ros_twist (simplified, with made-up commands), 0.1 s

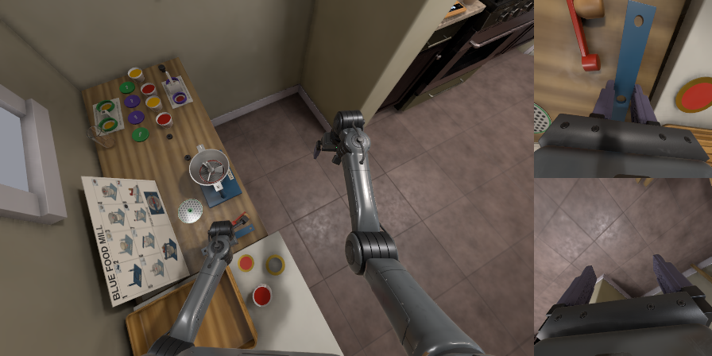R 608 -220 270, 0 0 -100, 0 100 0, 94. L 308 161 42, 0 -1 -100, -87 -49 0, 29. Base. Camera 216 2 1013, 36 2 -93, 4 -100 0

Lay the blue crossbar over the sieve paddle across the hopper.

right_twist: {linear: {x: 0.000, y: 0.000, z: 0.000}, angular: {x: 0.00, y: 0.00, z: 0.00}}
right_gripper: {position: 0.094}
left_twist: {linear: {x: 0.099, y: 0.061, z: 0.209}, angular: {x: -0.08, y: 0.00, z: -1.12}}
left_gripper: {position: 0.000}
cmd_vel: {linear: {x: 0.000, y: 0.000}, angular: {z: 0.00}}
